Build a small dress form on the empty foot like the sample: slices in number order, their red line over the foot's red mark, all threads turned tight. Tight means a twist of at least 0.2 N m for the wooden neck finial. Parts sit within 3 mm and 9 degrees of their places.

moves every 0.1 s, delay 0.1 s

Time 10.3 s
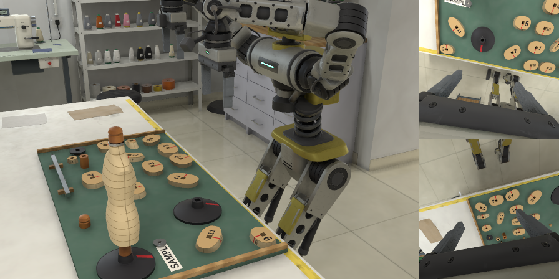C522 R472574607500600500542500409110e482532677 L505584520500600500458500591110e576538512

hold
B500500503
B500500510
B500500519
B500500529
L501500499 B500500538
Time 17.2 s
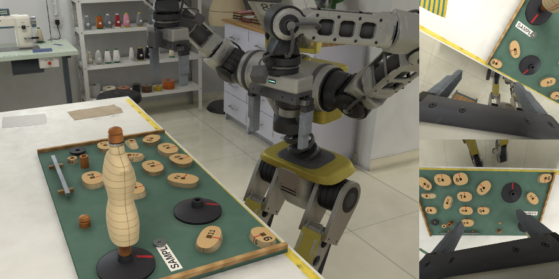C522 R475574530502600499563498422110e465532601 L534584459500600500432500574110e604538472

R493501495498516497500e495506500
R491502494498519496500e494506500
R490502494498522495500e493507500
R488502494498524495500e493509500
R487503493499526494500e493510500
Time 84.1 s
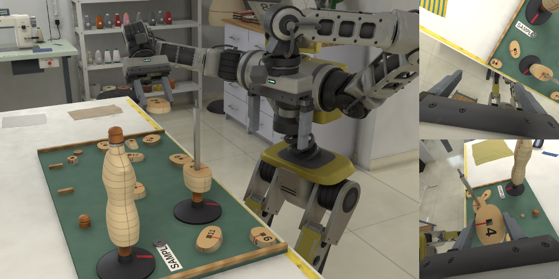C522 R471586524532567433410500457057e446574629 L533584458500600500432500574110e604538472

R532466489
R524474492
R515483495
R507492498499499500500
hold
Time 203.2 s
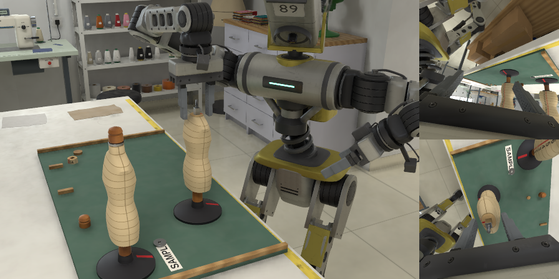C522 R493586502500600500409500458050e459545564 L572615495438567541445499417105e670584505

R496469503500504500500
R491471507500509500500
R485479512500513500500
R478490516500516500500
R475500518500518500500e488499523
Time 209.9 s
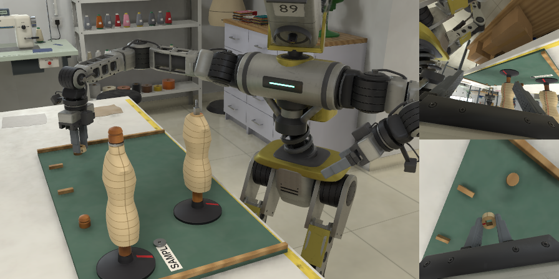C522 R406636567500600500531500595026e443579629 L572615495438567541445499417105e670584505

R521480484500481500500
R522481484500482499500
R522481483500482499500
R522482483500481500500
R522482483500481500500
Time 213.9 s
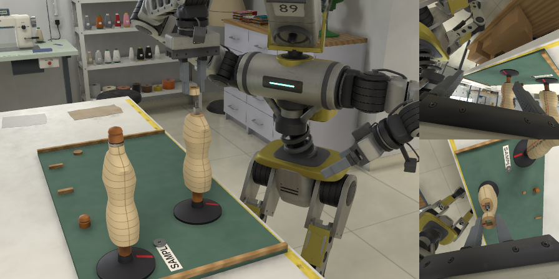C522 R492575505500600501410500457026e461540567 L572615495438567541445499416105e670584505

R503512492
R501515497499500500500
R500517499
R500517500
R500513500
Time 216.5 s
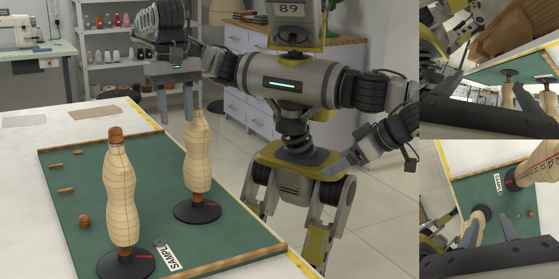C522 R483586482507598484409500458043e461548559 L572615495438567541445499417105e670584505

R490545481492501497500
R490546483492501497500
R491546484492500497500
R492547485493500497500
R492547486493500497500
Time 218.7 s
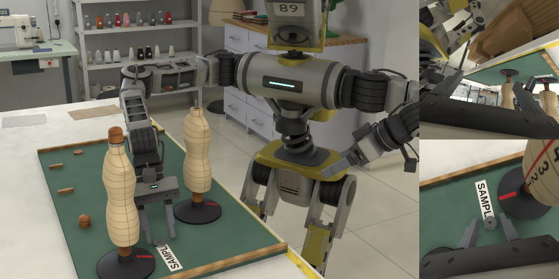C522 R474647466519589459409500459043e450584558 L572615495438567541445499417105e670583505

R500502500
R500500500
R500500500500500500460
R500500500500500500460
R500500500500500500460
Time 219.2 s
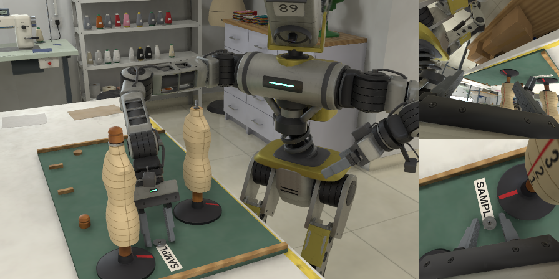C522 R474649466519589458409500459028e450584558 L572615495438567541445499417105e670583505

R500500500500500500490
R500496501500499500490
R501489503500497500490
R500477507500493500490
R500464513500488500500
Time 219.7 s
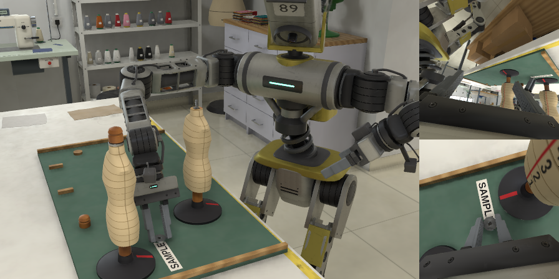C522 R474645467520589459410500456026e450584558 L572615495438567541445499417105e670583505

R500456517500484500500
R499454521501482500500
R499453523501482500500
R500453525500482500500
R501454526500481500500
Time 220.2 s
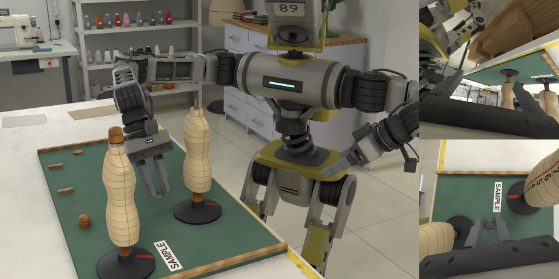C522 R473621477531589467427500431026e446575566 L572615495438567541445500417105e670583505

R502455526501481499500
R504455526501481499500e500482510
R506455526500481500500
R509454525500481500500
R513455523501482500500
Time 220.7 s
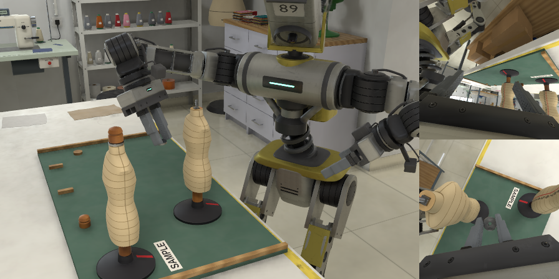C522 R476596492541589480457499410026e444566572 L572615495438567541445499417105e670584505

R517457520501482500500
R521460517500482500500
R521468513500485500500
R516478508501490500500
R510488503501495500500
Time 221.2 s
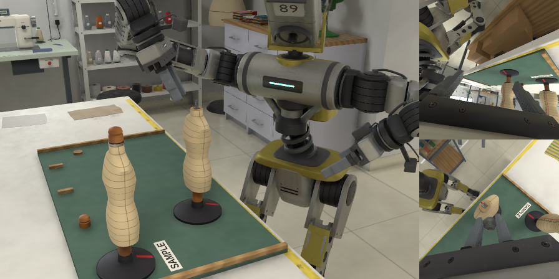C522 R485575502545589494487500401026e448558569 L572615495438567541445499417105e670584505

hold
hold
R499500500500500499500
hold
R500500500
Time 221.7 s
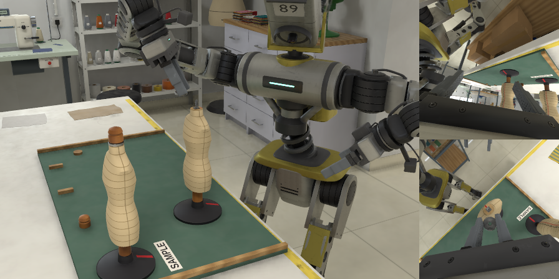C522 R487573502545589496490501401026e450556568 L572615495438567541445499417105e670584505

R504501500
R511501499
R516502498
R518504497e503496498
R514504498
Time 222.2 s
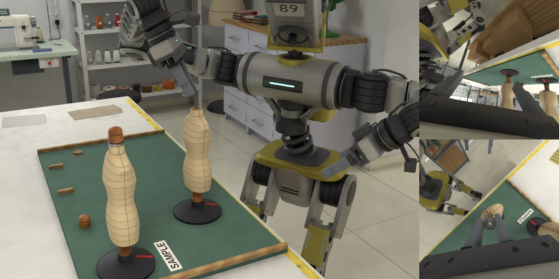C522 R492574502545589496490501401026e450556567 L572615495438567541445499417105e670584505

R508503499
R504502499
hold
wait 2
R499501500
R499503500
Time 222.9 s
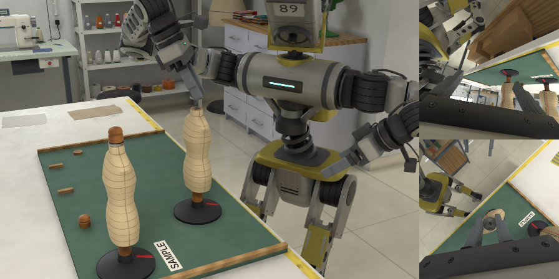C522 R495575501545589496490501401026e451555566 L572615495438567541445499417105e670584505

R500504501
R500503501
R500503500
R500503500
R500504500
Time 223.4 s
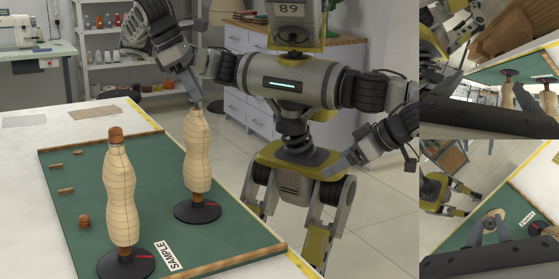C522 R495577501545589496490500401026e450556567 L572615495438567541445499417105e670584505

R500505500
R500505500
R500505500
R500505500
R500505500
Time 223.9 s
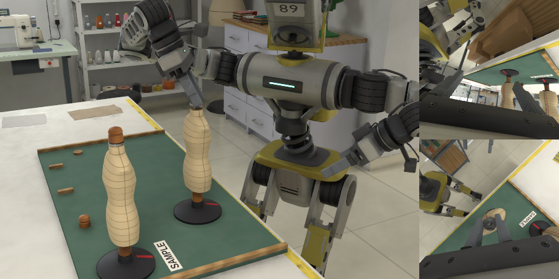C522 R495579501545589496490500401026e450558567 L572615495438567541445499417105e670584505

R500504500
hold
hold
R500501500500500500518
hold
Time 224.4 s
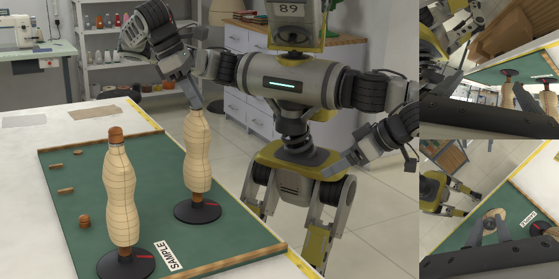C522 R495581501546589496490500401026e449558567 L572615495438567541445499417105e670584505

hold
hold
R497499500
R492497501
R484494502
R475490503
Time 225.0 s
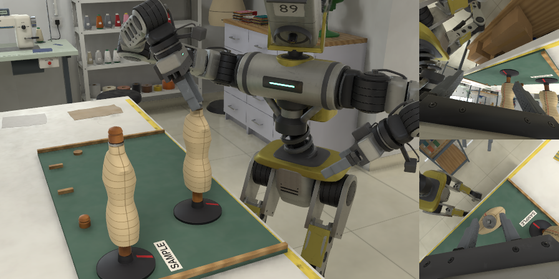C522 R493580501546589496489501401044e449558568 L572615495438567541445499417105e670584505

R466493502500499502500
R459501500500497504500
R457513497500494505500
R456526494501492507500
R458535491501490509500
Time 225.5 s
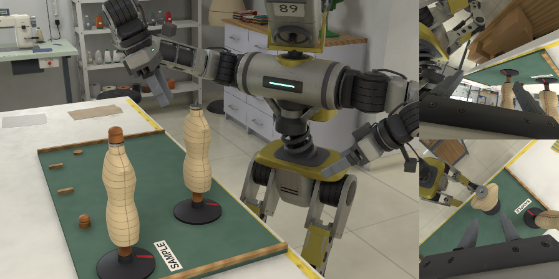C522 R475580501542591497494500400044e448559568 L572615495438567541445499417105e670584505

R462540490500490510500
R464542489499490510500
R465544488499490510500
R467545487499489510500
R469545487498489509500e503514489
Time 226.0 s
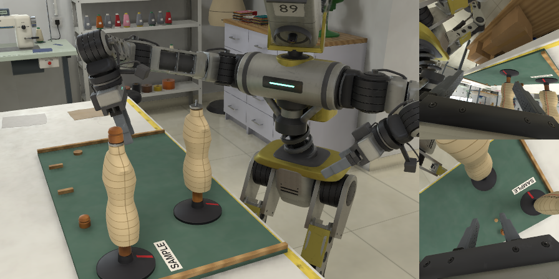C522 R453602496525597504513500401044e449567563 L572615495438567541445499416105e670584505

R469545488498490509500e504513490
R468545488497490509500
R469544487497490509500
R470541488497491509500
R474534490497492508500
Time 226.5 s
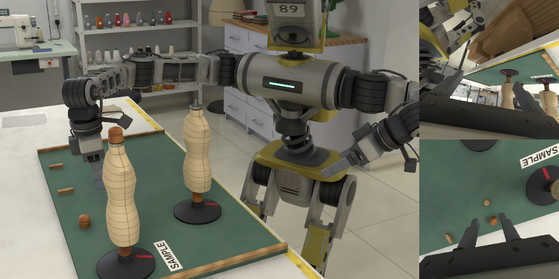C522 R436626488509600503532500405044e452576556 L572615495438567541445499416105e670584505

R482524493498494505500
R490513496498497503500
R496505498
hold
hold
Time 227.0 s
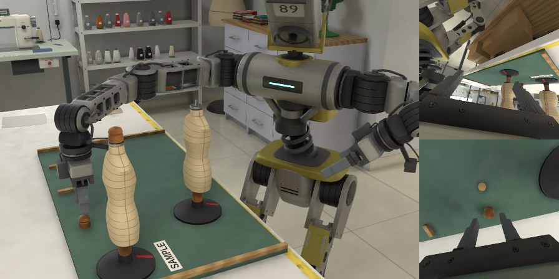C522 R428638485500600500541500409044e454581552 L572615495438567541445499416105e670584505

hold
hold
R500507500
R500515500
R500521500
R500521500
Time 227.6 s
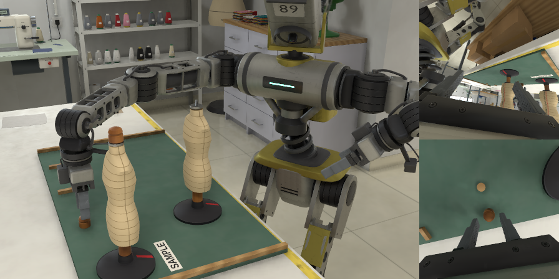C522 R427642485500600500540500409044e454583552 L572615495438567541445499417105e670584505

R500518500
R500512500
R500506500
hold
hold
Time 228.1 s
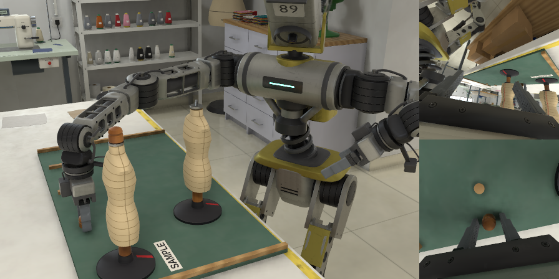C522 R428649485500600500540500409044e455587552 L572615495438567541445499417105e670584505

R500500500500500500460
R500500500500500500460
R500500500500500500460
R500500500500500500490
R500498500500500500490
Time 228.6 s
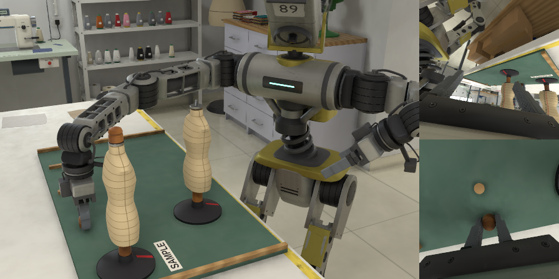C522 R427649485500600500540500409026e455587552 L572615495438567541445499417105e670584505

R503492501500500500490
R507484501
R513473503
R519463504
R524459505
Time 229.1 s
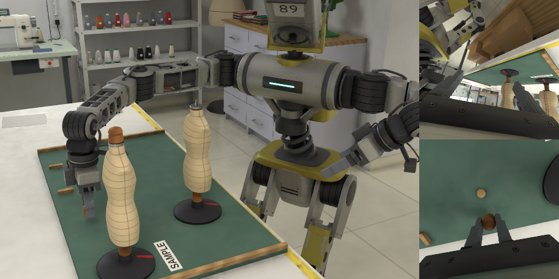C522 R432640486500600499541500409026e452583555 L572615495438567541445500417105e670584505

R528458506
R530458506
R531459506
R532461506
R533461507
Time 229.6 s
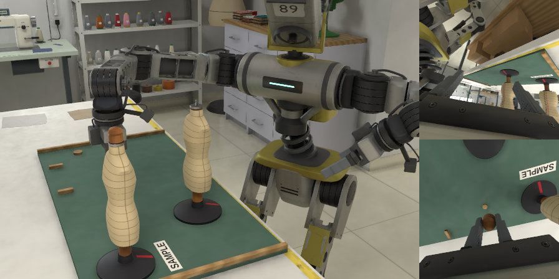C522 R448617489499600499541500409026e449571561 L572615495438567541445500417105e670584505

R534461507
R534462507
R534462507e508478499
R534462506e511475498
R535462506e514471499
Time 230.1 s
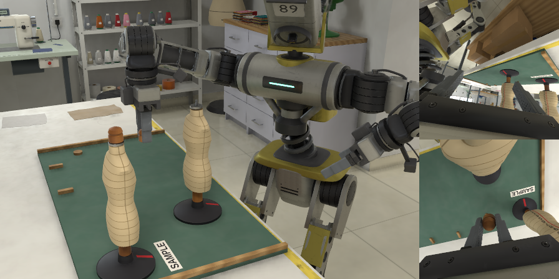C522 R466596494500600500540500409026e451560562 L572615495438567541445499417105e670584505

R534463507e516470498
R532463507e518470501
R529466506e518473500
R522474504e515479501
R514484503e512484502
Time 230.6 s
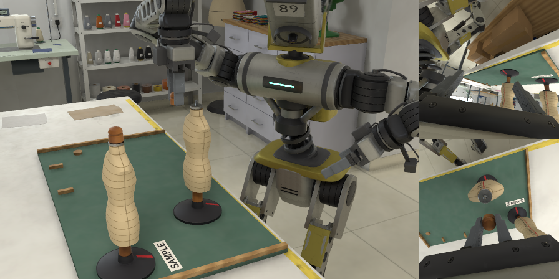C522 R483576498500600500541500409026e460544563 L572615495438567541445499417105e670584505

R506493501e507491502
R502498500
R500500500
hold
R500500500
R506501503
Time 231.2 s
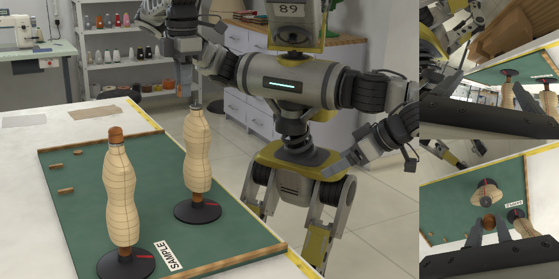C522 R486573498500600500541500409026e464540563 L572615495438567541445499417105e670584505

R512502505
R515503506
R514504506
R510504505
R505503503
